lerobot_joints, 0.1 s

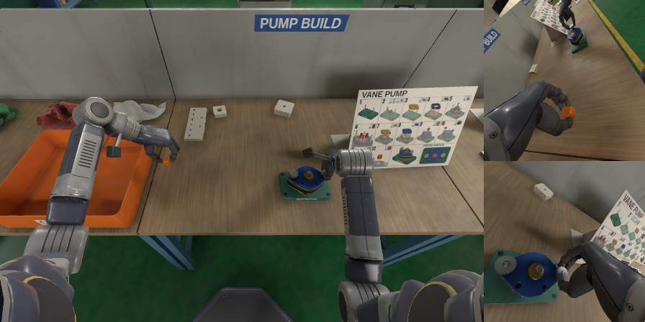R joints 32 15 -28 98 -4 -75 18, 514 -286 97, 0 0 -100, 94 -35 0, 20, tips 9 28 123, 25 62 125, 7 63 124, -10 40 60, -21 39 54. L joints 44 47 -44 72 66 -92 -65, 533 244 154, 1 0 -100, -34 94 0, 20, tips 15 -28 124, 24 -63 125, 6 -62 125, -10 -43 56, -22 -42 51. Torso joints 653. Base. Head 0 53. Camera 108 0 706, 60 0 -80, 0 -100 0
{"right_j1.pos": 32.0, "right_j2.pos": 15.2, "right_j3.pos": -27.8, "right_j4.pos": 97.6, "right_j5.pos": -3.8, "right_j6.pos": -75.5, "right_j7.pos": 17.6, "right_grip.pos": 21, "right_thumb_x.pos": 8.5, "right_thumb_y.pos": 27.5, "right_thumb_z.pos": 123.4, "right_index_x.pos": 24.7, "right_index_y.pos": 62.1, "right_index_z.pos": 125.1, "right_middle_x.pos": 6.7, "right_middle_y.pos": 62.8, "right_middle_z.pos": 124.4, "right_ring_x.pos": -9.6, "right_ring_y.pos": 39.9, "right_ring_z.pos": 59.5, "right_little_x.pos": -20.9, "right_little_y.pos": 39.1, "right_little_z.pos": 54.1, "left_j1.pos": 43.8, "left_j2.pos": 46.9, "left_j3.pos": -43.9, "left_j4.pos": 72.2, "left_j5.pos": 66.3, "left_j6.pos": -91.7, "left_j7.pos": -64.5, "left_grip.pos": 21, "left_thumb_x.pos": 14.7, "left_thumb_y.pos": -27.5, "left_thumb_z.pos": 124.3, "left_index_x.pos": 24.0, "left_index_y.pos": -63.1, "left_index_z.pos": 125.5, "left_middle_x.pos": 6.1, "left_middle_y.pos": -62.4, "left_middle_z.pos": 124.9, "left_ring_x.pos": -10.2, "left_ring_y.pos": -42.9, "left_ring_z.pos": 56.1, "left_little_x.pos": -22.0, "left_little_y.pos": -41.7, "left_little_z.pos": 50.5, "t1.pos": 653.4, "forward.pos": 0.0, "left.pos": 0.0, "turn_left.pos": 0.0, "pan.pos": 0.0, "tilt.pos": 53.0}

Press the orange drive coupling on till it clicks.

{"right_j1.pos": 27.2, "right_j2.pos": 16.1, "right_j3.pos": -27.9, "right_j4.pos": 96.5, "right_j5.pos": -13.7, "right_j6.pos": -79.6, "right_j7.pos": 34.7, "right_grip.pos": 5, "right_thumb_x.pos": 21.7, "right_thumb_y.pos": 54.0, "right_thumb_z.pos": 114.5, "right_index_x.pos": 21.6, "right_index_y.pos": 47.7, "right_index_z.pos": 120.2, "right_middle_x.pos": 5.8, "right_middle_y.pos": 50.5, "right_middle_z.pos": 118.9, "right_ring_x.pos": -9.7, "right_ring_y.pos": 40.5, "right_ring_z.pos": 58.2, "right_little_x.pos": -20.6, "right_little_y.pos": 39.5, "right_little_z.pos": 52.7, "left_j1.pos": 43.8, "left_j2.pos": 46.9, "left_j3.pos": -43.9, "left_j4.pos": 72.2, "left_j5.pos": 66.3, "left_j6.pos": -91.7, "left_j7.pos": -64.5, "left_grip.pos": 6, "left_thumb_x.pos": 16.3, "left_thumb_y.pos": -43.3, "left_thumb_z.pos": 119.7, "left_index_x.pos": 21.8, "left_index_y.pos": -51.0, "left_index_z.pos": 121.5, "left_middle_x.pos": 6.1, "left_middle_y.pos": -58.8, "left_middle_z.pos": 123.6, "left_ring_x.pos": -10.4, "left_ring_y.pos": -43.1, "left_ring_z.pos": 56.1, "left_little_x.pos": -21.6, "left_little_y.pos": -41.7, "left_little_z.pos": 50.4, "t1.pos": 653.5, "forward.pos": 0.1, "left.pos": -0.2, "turn_left.pos": 0.0, "pan.pos": 0.0, "tilt.pos": 53.0}
